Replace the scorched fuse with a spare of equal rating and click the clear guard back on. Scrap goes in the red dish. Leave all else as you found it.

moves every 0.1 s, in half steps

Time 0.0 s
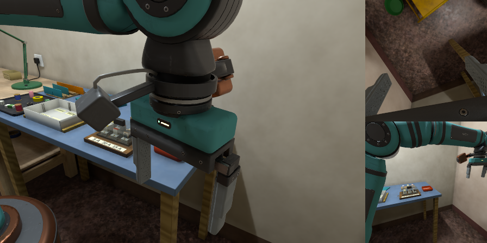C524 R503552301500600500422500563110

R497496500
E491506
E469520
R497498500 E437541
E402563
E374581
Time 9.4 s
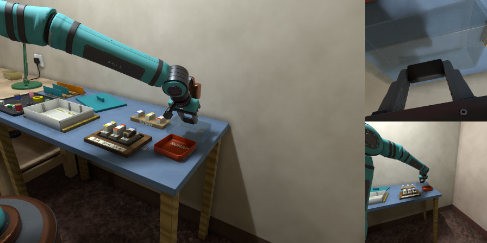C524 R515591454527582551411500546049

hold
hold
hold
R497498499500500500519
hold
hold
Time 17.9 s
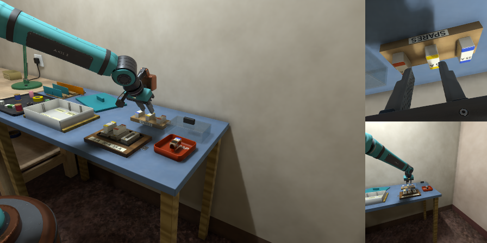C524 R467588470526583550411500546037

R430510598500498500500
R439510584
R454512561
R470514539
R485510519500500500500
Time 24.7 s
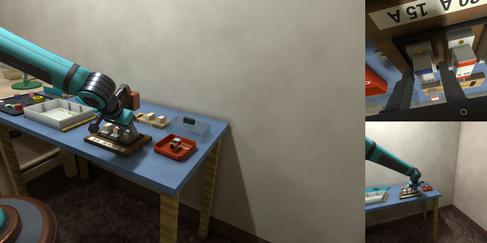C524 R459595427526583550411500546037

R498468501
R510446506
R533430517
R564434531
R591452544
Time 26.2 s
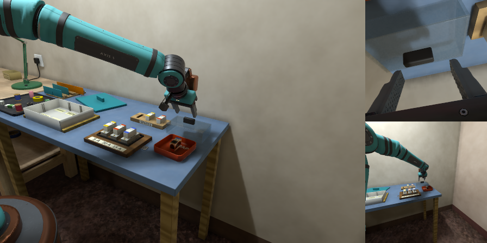C524 R512583452526582551411499546068

R529506514
R512504505
hold
hold
hold
R498518501
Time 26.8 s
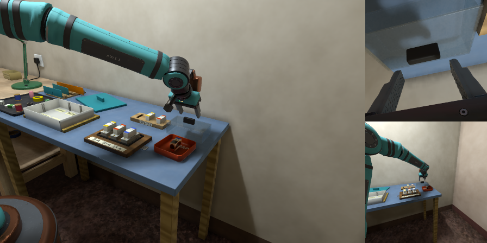C524 R514584454526582551411500546068

R498536501
R498544501
R497536499
hold
R497506499
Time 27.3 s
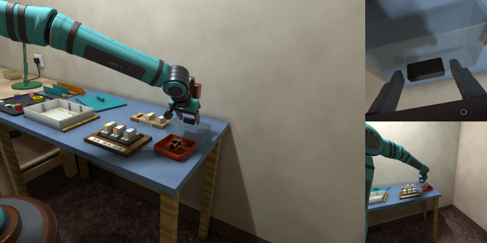C524 R515591454526582551411500546068

hold
R497498499500500500460
R497496499500500500460
R497496499500500500460
R497496499500500500490
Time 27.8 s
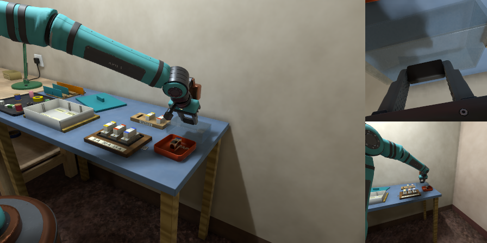C524 R515592454526582551411500546049

R497492499500500500490
R496476500500500500490
R487454497
R466430490
R439416481
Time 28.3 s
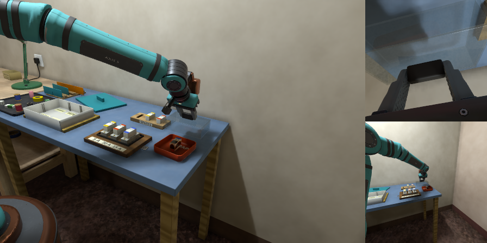C524 R513586453526582551411500546049

R408422472
R388434468
R377454463
R371466461
R369476460500500500500
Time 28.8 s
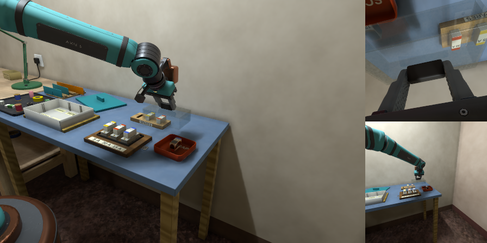C524 R491574447526582551411500546049

R367480461
R367484461
R367488461
R369498460
R371510461
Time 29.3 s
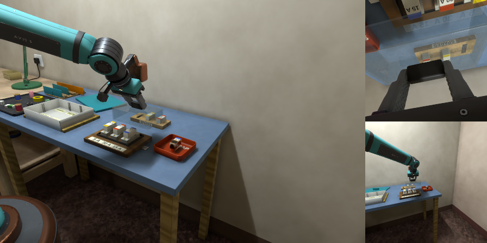C524 R462572438527582551411500546049

R389528466
R413544474
R445548485
R471544492
R488526495
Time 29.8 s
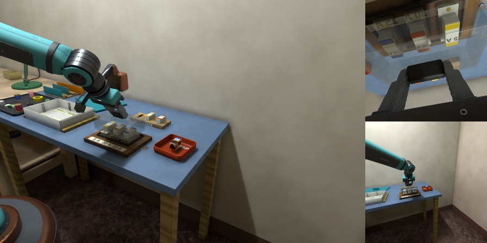C524 R448580434526582551411500546049

hold
hold
hold
R498508501
R498520501
R498526501
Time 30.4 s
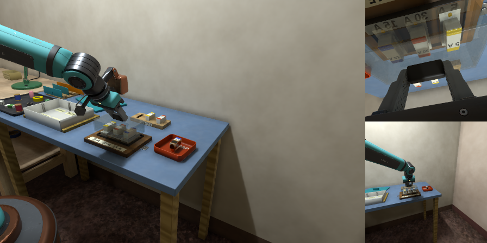C524 R448583433526582551411500546049

R499526498
R499526498
R499530498498500501500
R497532499
R497534499
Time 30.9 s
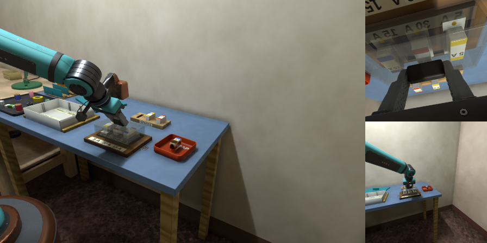C524 R448587433526582551411500546049

R497528499
R497516499498500501500
R497504499
R497496499
R497494499
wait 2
R497494499498500501519
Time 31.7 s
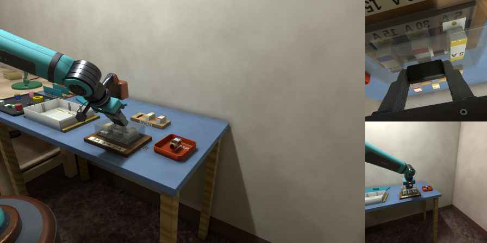C524 R448587433527581552411500546049

hold
hold
hold
R497496499
R497480499
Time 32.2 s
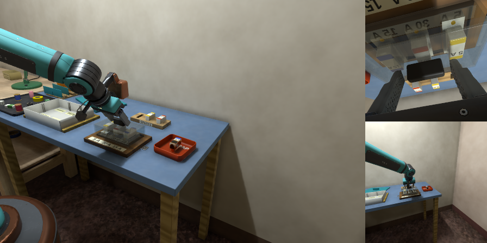C524 R447587433526582551411500546068

R496460497
R494432487
R488414477
R481412467
R480420463
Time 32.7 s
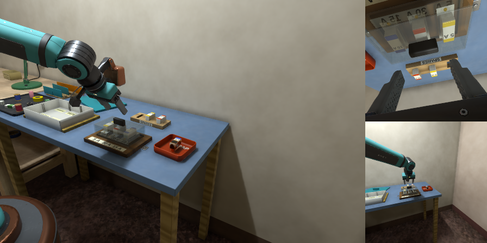C524 R446572430526582551411500546068

R481440467
R486458476
R491476487
hold
hold
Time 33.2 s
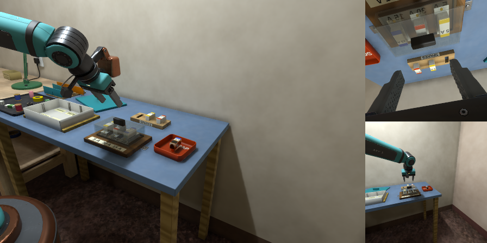C524 R444566426526582551411500546068

R499498498
hold
hold
hold
hold
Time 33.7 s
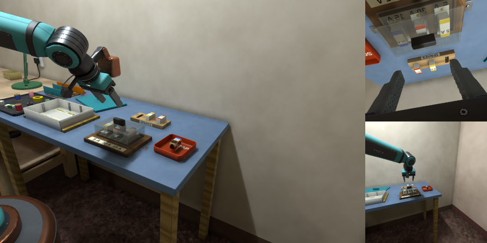C524 R444566426526582551411500546068

hold
hold
hold
hold
hold
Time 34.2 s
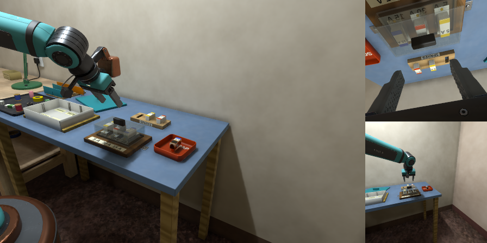C524 R444566426526582551411500546068

done
